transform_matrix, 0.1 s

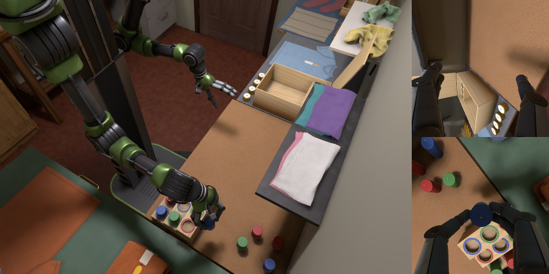R 591 -278 958, 26 -17 -95, -55 -83 -1, 30, tips 0 -24 145, 12 23 146, -12 24 147. L 376 213 1001, 84 0 -54, -54 0 -84, 126, tips 0 75 145, 12 -75 147, -12 -74 147. Base. Camera 757 -571 1909, -31 50 -81, 86 51 -1
right matrix: 0.792 -0.551 0.264 0.591 -0.525 -0.835 -0.167 -0.278 0.312 -0.006 -0.950 0.958; gripper: 0.030; thumb: 0.000 -0.024 0.145; index: 0.012 0.023 0.146; middle: -0.012 0.024 0.147
left matrix: 0.005 -0.545 0.839 0.376 -1.000 -0.003 0.004 0.213 0.001 -0.839 -0.545 1.001; gripper: 0.126; thumb: 0.000 0.075 0.145; index: 0.012 -0.075 0.147; middle: -0.012 -0.074 0.147
base: 0.000 0.000 0.000

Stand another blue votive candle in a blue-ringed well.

right matrix: 0.799 -0.544 0.259 0.539 -0.517 -0.839 -0.168 -0.266 0.308 0.000 -0.951 0.959; gripper: 0.015; thumb: 0.000 -0.014 0.142; index: 0.012 0.015 0.144; middle: -0.012 0.015 0.144
left matrix: 0.004 -0.544 0.839 0.376 -1.000 -0.003 0.003 0.213 0.001 -0.839 -0.544 1.001; thumb: 0.000 0.076 0.145; index: 0.012 -0.074 0.147; middle: -0.012 -0.074 0.146
